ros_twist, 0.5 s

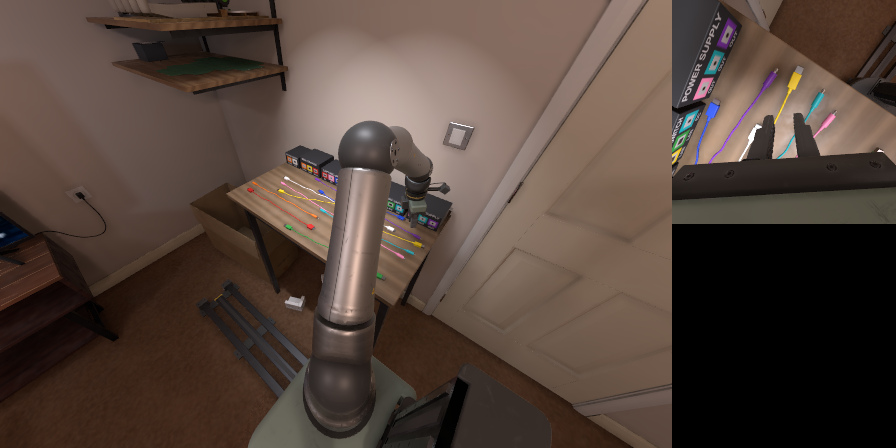R 128 -560 111, -12 -9 -99, -58 81 0, 22. Base. Camera -17 85 684, 44 -56 -70, -79 -61 0

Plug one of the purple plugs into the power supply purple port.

twist: {linear: {x: -0.043, y: -0.081, z: -0.022}, angular: {x: -0.02, y: 0.05, z: -1.21}}
gripper: {position: 0.022}
cmd_vel: {linear: {x: 0.000, y: 0.000}, angular: {z: 0.000}}
